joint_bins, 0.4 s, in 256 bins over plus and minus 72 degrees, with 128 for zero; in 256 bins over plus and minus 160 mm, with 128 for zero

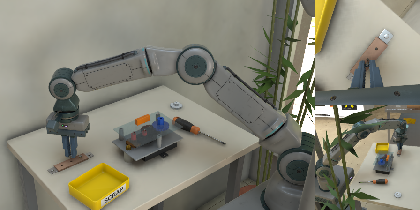R joints -34 48 22 62 -17 73 -80, 516 452 888, -1 0 -100, 72 69 -1, 8. Torso joints 398. Camera -422 875 1617, 68 -54 -49, -61 -79 2

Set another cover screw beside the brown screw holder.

128 129 128 128 128 127 128 0 128
